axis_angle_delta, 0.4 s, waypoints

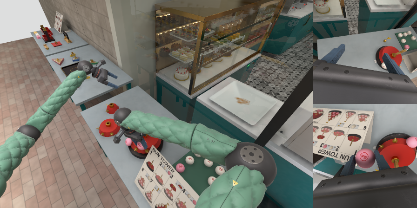R 645 58 275, 7 -32 -95, 4 95 -31, 54. L 913 456 372, 54 -54 -64, -71 -71 0, 110. Base. Camera 313 -254 998, 61 39 -69, 53 -85 -1

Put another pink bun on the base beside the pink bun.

right position: -0.6 7.9 -12.9; rotation: -0.48 -0.34 0.81 27.1; gripper: 4.4
left position: 0.0 0.0 0.0
base: 0.0 0.0 0.0
